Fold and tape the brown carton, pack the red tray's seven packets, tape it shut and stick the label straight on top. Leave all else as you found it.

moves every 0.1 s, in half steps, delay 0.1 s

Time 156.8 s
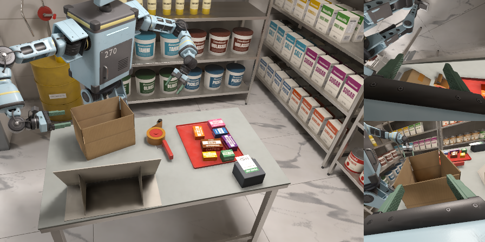C538 R374723526583517553553500415096e307659546 L501755663451580466579525444090e505680751

L566502612523488484500
L566500612521488484500
L568500613520486481500
L568500613520484481500
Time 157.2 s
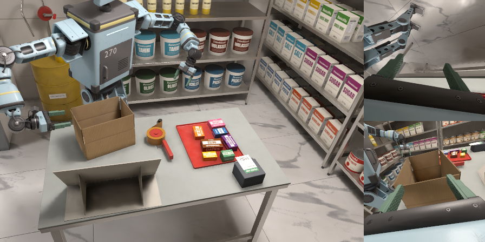C538 R374723526583517553553500415096e307659546 L516756688464590476587523456090e499674763

L568500615520484481500
L568500615518486481500
L566498614518486479500
L566498612518484479500
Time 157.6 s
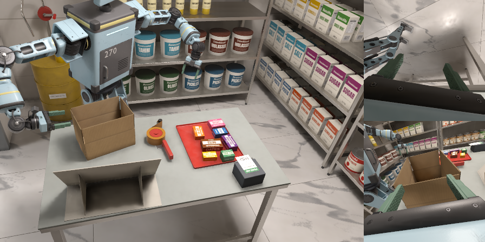C538 R374723526583517553553500415096e307659546 L531756713480597486594515469090e492669771

L568498613518484479497
L568498613518484481500
L561498607516486481500
L538498566510492488500
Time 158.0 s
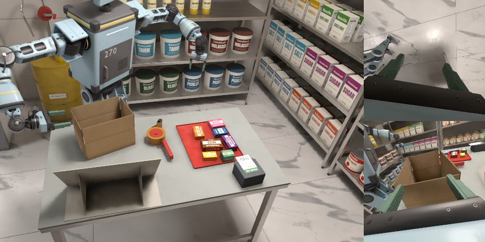C538 R374723526583517553553500415096e307659546 L546755737496600497598503482087e488666775

L512498521
hold
R500500500 L500500498
hold
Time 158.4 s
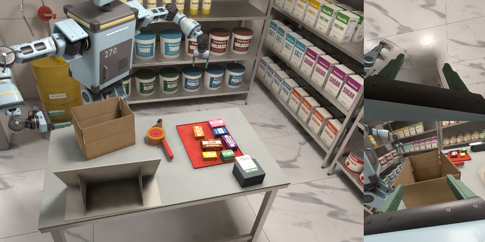C538 R374723526583517553553500415096e307659546 L549755742500600500599500484087e488666775

hold
B500501496
B501503489
B501505480
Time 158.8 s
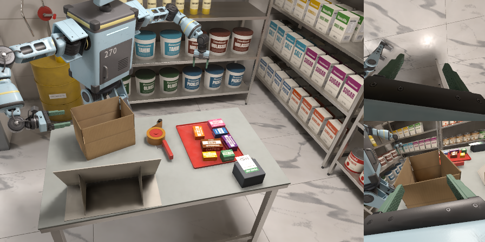C538 R372723526584517551552500415096e305658548 L551755740500600500598500482087e490666774

B501507472
B502509464
B502510457
B503512450
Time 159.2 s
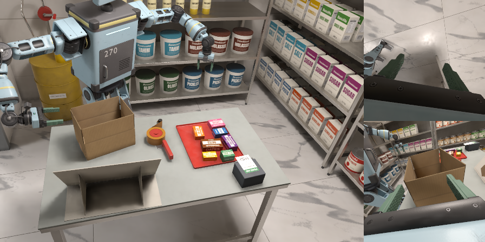C538 R361723532589517542543500410096e297658560 L561755727500600500596500472087e504666766

B503513444
B503515438
B503516433
B504517428
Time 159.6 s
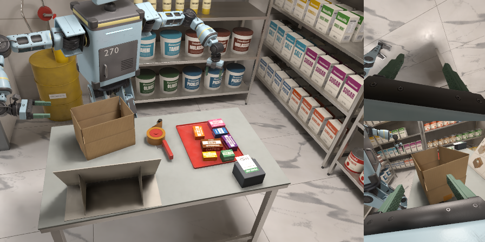C538 R343723545595517525526500403096e285658585 L575755699500600500589500455087e527666749

B505518425
B505519422
B505519419
B505519418
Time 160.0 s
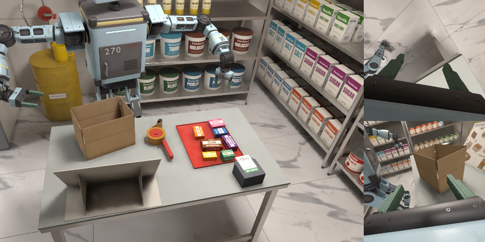C538 R324723566598517502502500400096e277658618 L586755662500600500576500435087e550666721

B505520417
B505520417
B504519418
B504519420
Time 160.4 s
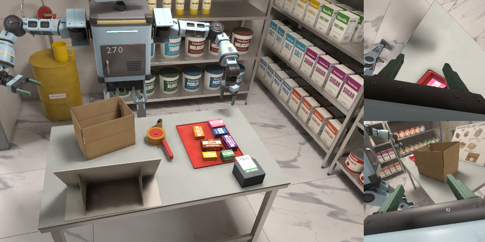C538 R310723593596517478477500403096e277658655 L587755620500600500558500418087e567666686

B504518423
B505518426
B504517430
B504515435
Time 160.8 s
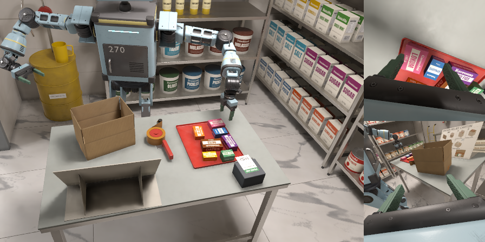C538 R303723619588517457456500410096e285658687 L579755583500600500538500407087e575666652

B503514441
B503513447
B502511454
B502509461
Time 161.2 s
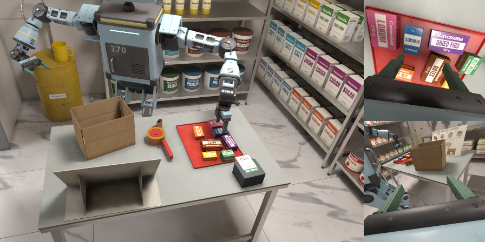C538 R302723639580517443442500419096e295658709 L568755558500600500522500402087e575666627

B501507469
B501506476
B501504484
B500502492
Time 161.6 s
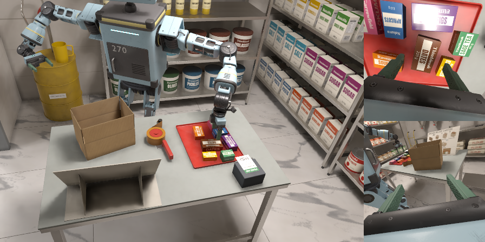C538 R302723648575517437436500423096e301658719 L562755547500600500515500401087e574666615

hold
hold
hold
hold
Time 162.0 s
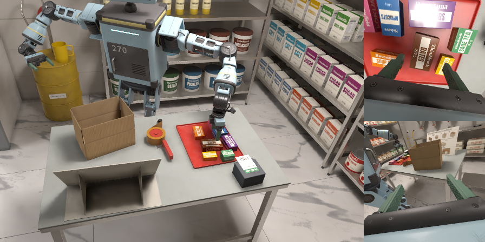C538 R302723649575517437436500424096e301658719 L561755547500600500514500401087e574666615

hold
hold
hold
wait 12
L494536501500502500500
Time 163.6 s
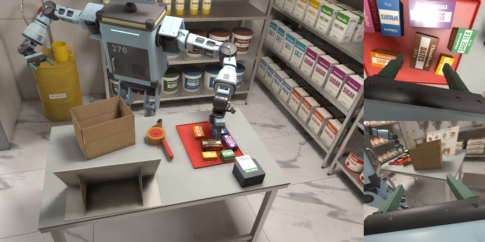C538 R302723649575517437436500424096e301658719 L561755547500600500514500401087e574666615

L490568500
L490576500500502500500
L494564501
L496556501
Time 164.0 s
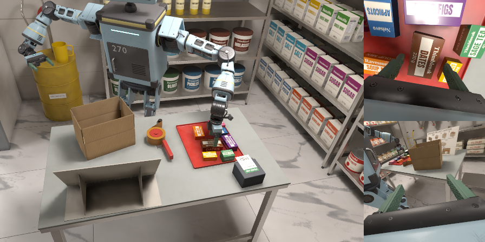C538 R302723649575517437436500424096e301658719 L559770547500600500513501401087e571671610

L498546502
L500526500
L500508500498500500470
L500500500
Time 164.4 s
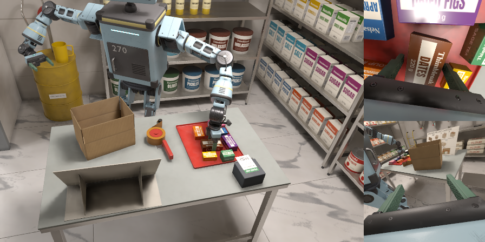C538 R302723649575517437436500424096e301658719 L559776547500600500513500401086e570674608

hold
hold
hold
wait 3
L498452500500502500500
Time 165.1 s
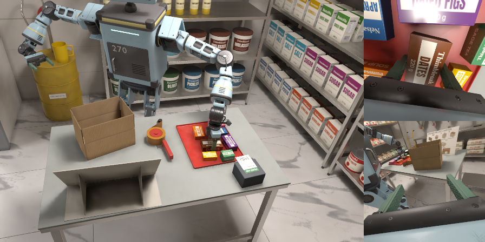C538 R302723649575517437436500424096e301658719 L559776547500600500513500401069e570674608

L492406500500504500500
L473386501500510500500
L455390504502516500500
L441390501502522500500
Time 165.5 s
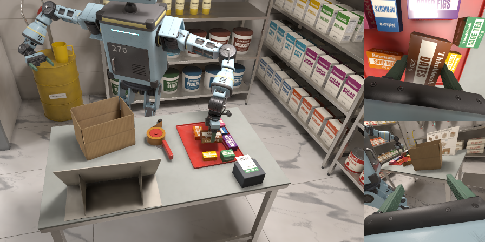C538 R302723649575517436436500424096e301658719 L554754548500600500506500400069e574666615

L435392502502524500500
L430392503500526500500
L430392503500526502500
L428396503502526502500
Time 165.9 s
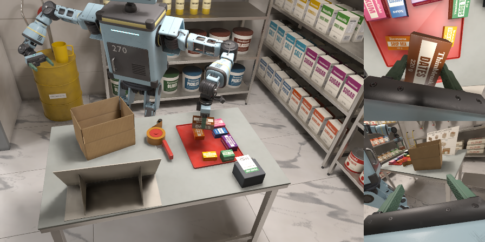C538 R302723649575517437436500424096e301658719 L540731548500600500487500401069e575663616

L424404502502526500500
L416418503500526500500
L406434505500526500500
L395456505500526500500e467506439
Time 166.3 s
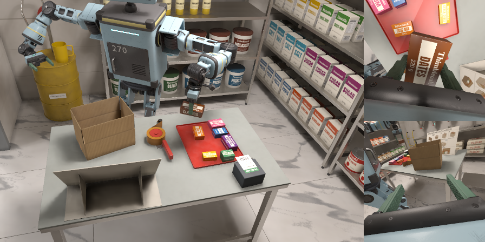C538 R302723649575517437436500424096e301658719 L522714549500600500468500405069e571664608

L387476503500526500500
L379488504500526500500
L375498505502526500500
L375498505500524500500
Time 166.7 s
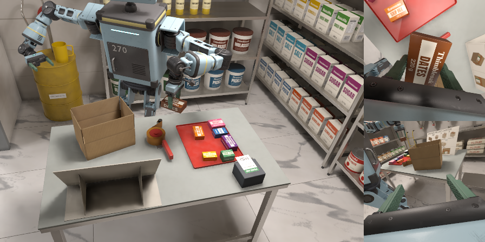C538 R302723649575517437436500424096e301658719 L497711550500600500450500413069e560667592

L375498505500524502500e423510424
L375498507500526502500e414506427
L375502505500526500500e405508431
L375506505500526500500e399510440
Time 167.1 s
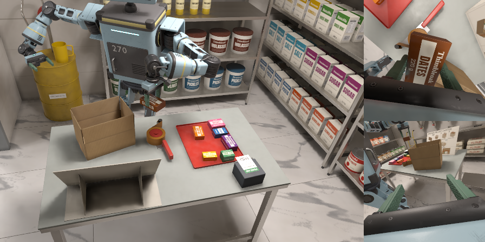C538 R302723649575517437436500424096e301659719 L469711552500600500435500424069e541670576

L377510505500524500500e396510448
L379518506500524500500e394512458
L379524506500526502500e391514465
L377522505500526502500e391510475
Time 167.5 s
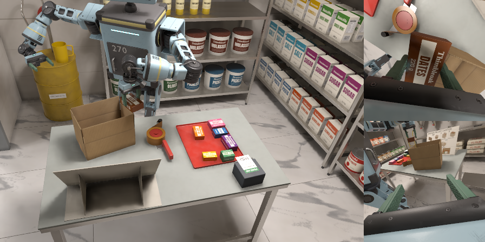C538 R302723649575517437436500424096e301658719 L443714553500600500422500438069e517672566

L387524505500524500500e395510482
L430514503498514500500e434504492
L477504502
L500498500500500502500
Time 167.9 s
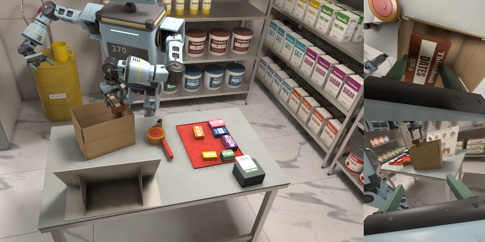C538 R302723649575517437436500424096e301658719 L427718554501600500415501447069e502673564

hold
L502506498
L503536494500502500500
L506572491
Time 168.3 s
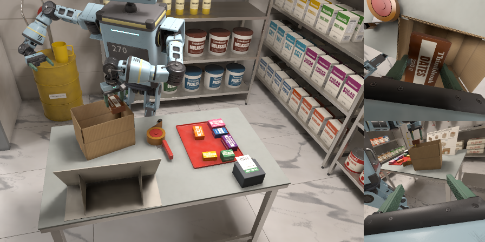C538 R302723649575517437436500424096e301658719 L427721554500600500415500448069e503675565

L507594493
L505598497
L500600500e500544512
L500602500e495542513
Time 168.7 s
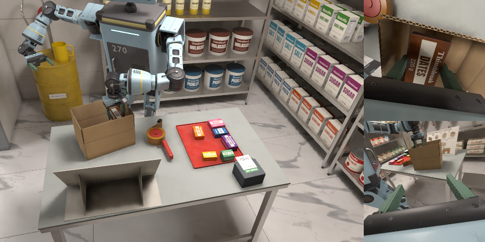C538 R302723649575517437436500424096e301658719 L428743553500600501415500448069e503685567

L500602500e493544513
L500600500e491544515
L500592500e489542516
L500578500e489534514
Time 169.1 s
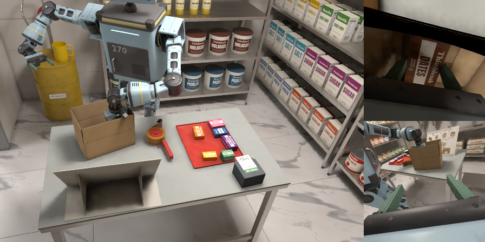C538 R302723649575517437436500424096e301658719 L428764553500600501415500448069e501695570

L502562502
L502544500
L500520498
L500508502500500500513
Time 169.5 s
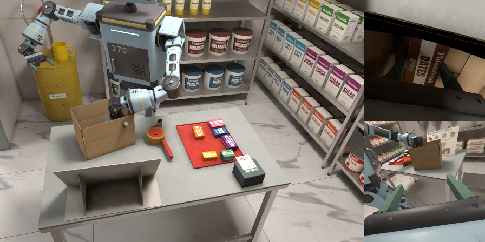C538 R302723649575517436436500424096e301658719 L428774552500600500415500448069e500699572

hold
hold
hold
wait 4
L501448504
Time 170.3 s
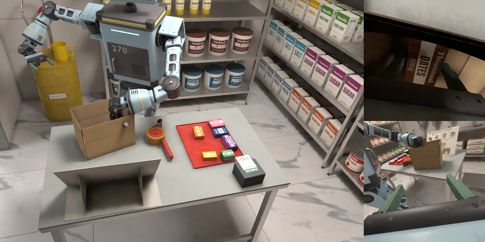C538 R302723649575517437436500424096e301659719 L428774552499600500415499448082e500699572

L501394504
L498362498e517434475
L499366504500500498500e510434478
L500368502e506436481
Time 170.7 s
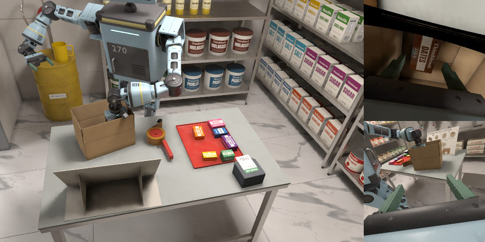C538 R302723649575517436436500424096e301658719 L428753553500600500415499448082e503688568

L501372504
L515386507502496498500
L534406513502492498500
L569444521500482500500
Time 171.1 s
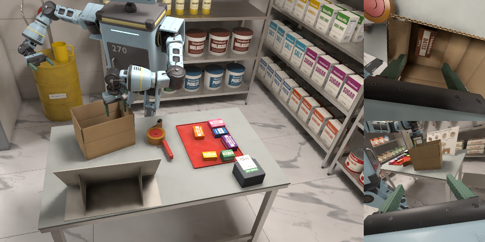C538 R302723649575517437436500424096e301658719 L430727554500600500416500446082e507677565

L600480529500474500500
L618502532502472500500e616496532
L624508535502470500500
L626510536500468498500
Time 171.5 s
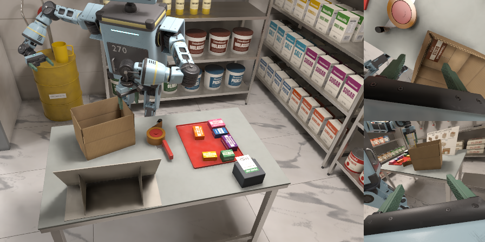C538 R302723649575517437436500424096e301658719 L451722560500600500427500432082e531676572

L626510536500468498500
L626510536500468500500
L626510536502468500500
L626510536502470500500
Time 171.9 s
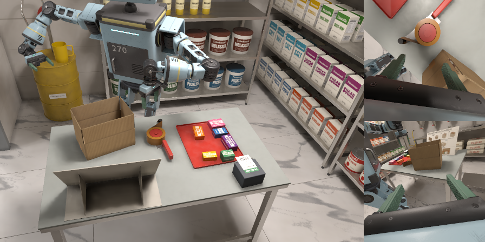C538 R302723649575517437436500424096e301658719 L479724568500600499445499416082e556673589

L626510536500470498497
L626508536500468498500
L624508535500468500500
L624510535500470500500
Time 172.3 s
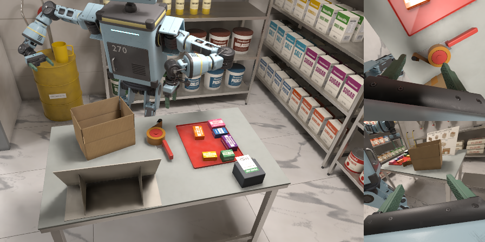C538 R302723649575517436436500424096e301658719 L506726575500600500467500406079e575663616

L624512535500470500500e533446628
L622520535500468500500e519454617
L618532534500468500500e508458601
L614546534500468498500e501464580
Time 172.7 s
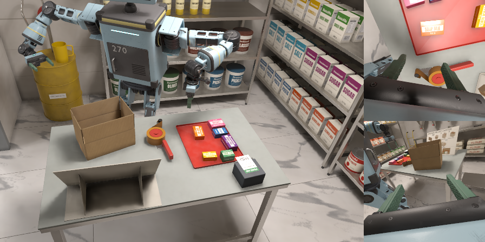C538 R302723649575517436436500424096e301658719 L532730583500600500490500401079e580652642

L608560532500470498500e496476554
L605566528500470500500e497484538
L602572529500468500500e498492522
L602574529500468498500e500500510
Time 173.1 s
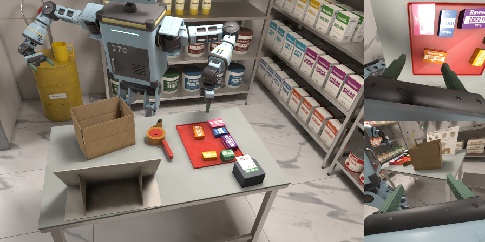C538 R302723649575517437436500424096e301658719 L555743589500600500513500401079e579648651

L594570528500472498500
L558544517498482500500
L521514506
L502498500500500498500
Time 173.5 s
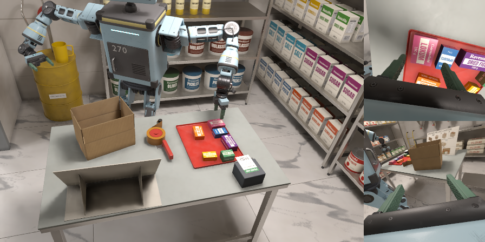C538 R302723649575517437436500424096e301658719 L571755594500600500530500405079e579649651

hold
hold
L496536501500500500503
L491568502
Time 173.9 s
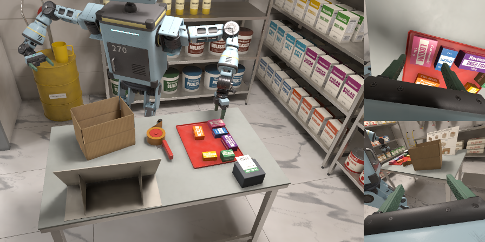C538 R302723649575517437436500424096e301658719 L571755593501600500530500404079e580650649

L491574502500500502500
L496564501
L498554502
L500544500
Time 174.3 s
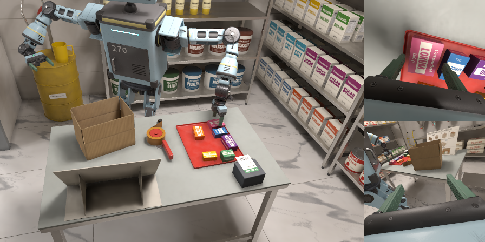C538 R302723649575517437436500424096e301658719 L570771594499600500530500405082e580655639

L500524500
L500508500500500500474
hold
hold
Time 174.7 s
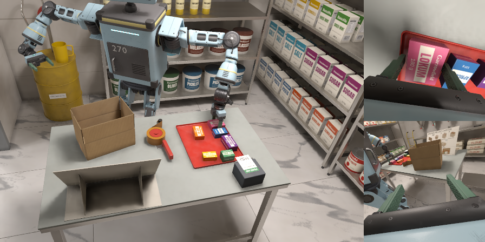C538 R302723649575517437436500424096e301658719 L570775594499600500530500405070e580657637

hold
hold
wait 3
L496452499e502482541
L489406496500502500500
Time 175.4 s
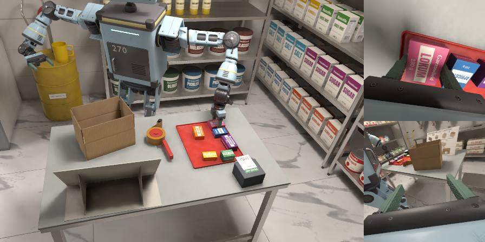C538 R302723649575517437436500424096e301659719 L569772594500600500530500404069e580655640

L467392490500508500500
L446396484500516500500
L431400475500520500500
L422404471500522500500e498494512
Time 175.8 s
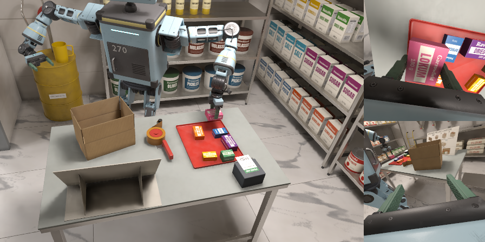C538 R302723649575517436436500424096e301658719 L559749591500600500520500402069e579648650

L418406470500524500500e500504500
L420404473500524502500e500506490
L420404473502524502500e502510476
L418408470502524500500e504518458
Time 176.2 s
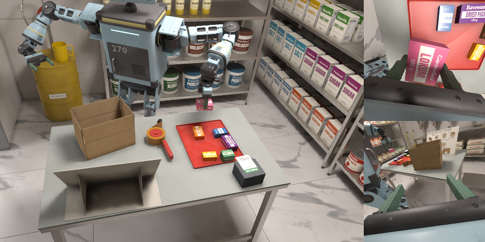C538 R302723649575517437436500424096e301658719 L542728585500600500502500400069e580649648

L412418469500524500500e502526437
L406430468500524502500
L401448465500524502500
L393466462502524500500
